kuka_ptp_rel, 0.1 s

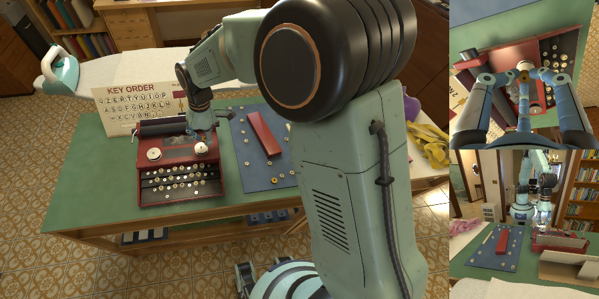R joints -24 28 95 -4 51 -111, 465 210 966, 0 -1 -100, -74 67 0, 18, tips 0 -16 146, 15 9 146, -15 9 146. Torso joints 277. Base. Head -8 56. Camera 43 200 1515, 55 -8 -83, -14 -99 0

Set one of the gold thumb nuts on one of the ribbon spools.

PTP_REL {A1 -1.79, A2 1.18, A3 -1.90, A4 -0.38, A5 0.88, A6 -4.35}
GRIP(3.2)
